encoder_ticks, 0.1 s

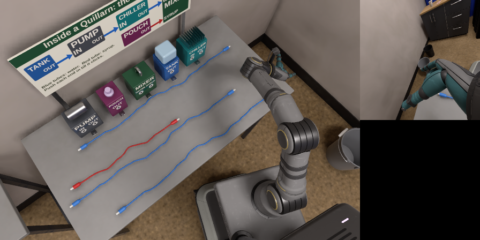R joints 0 26 -2 92 119 -74 28, 522 -198 238, 61 -70 -38, -79 -48 -38, 61, tips 13 -11 103, 13 89 104, 5 36 63. Torso joints 512. Base. Camera 86 377 1139, 33 -11 -94, -26 -96 2
2042,2339,2022,3100,3405,1211,2371,61,13,-11,103,13,89,104,5,36,63,512,0,0,2048

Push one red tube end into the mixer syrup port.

1999,2484,2058,2973,3580,979,2417,61,13,-10,103,14,89,104,5,37,63,512,0,0,2048
